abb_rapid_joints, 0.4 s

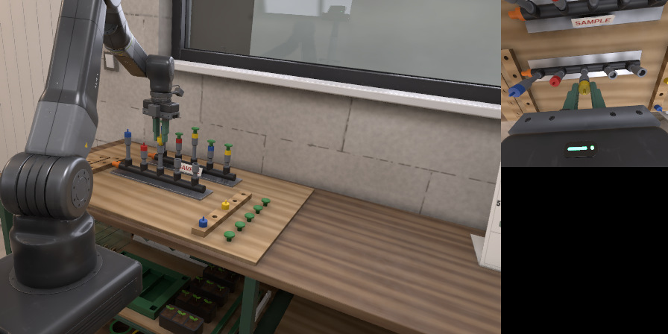R joints -23 37 77 0 66 23, 574 143 174, 0 0 -100, -1 -100 0, 21. Torso joints 478. Base. Camera -348 -562 508, 87 36 -34, 41 -91 10
MoveAbsJ [-22.6,37.2,76.8,0.0,66.2,22.9], vmax, fine, tool0;
g_MoveTo 21.2;
Set_torso [477.5];
Set_base [0.0,0.0,0.0];

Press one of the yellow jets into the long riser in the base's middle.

MoveAbsJ [-22.6,39.0,78.0,0.0,63.2,22.9], vmax, fine, tool0;
g_MoveTo 0.2;
